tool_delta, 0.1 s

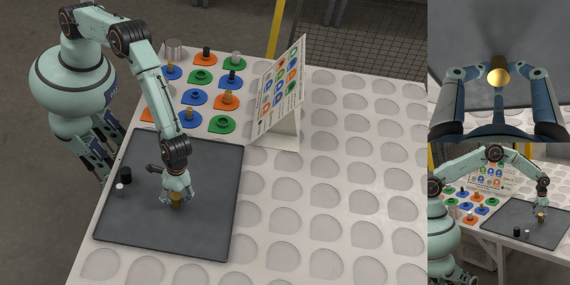R -37 1237 869, 0 100 0, 73 0 68, 33, tips 0 -25 146, 21 13 146, -22 12 146. Base. Camera 1292, 5 74 67, 100 -7 0

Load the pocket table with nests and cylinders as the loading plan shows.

R520541490500500500485t500526486i469480478m531483480
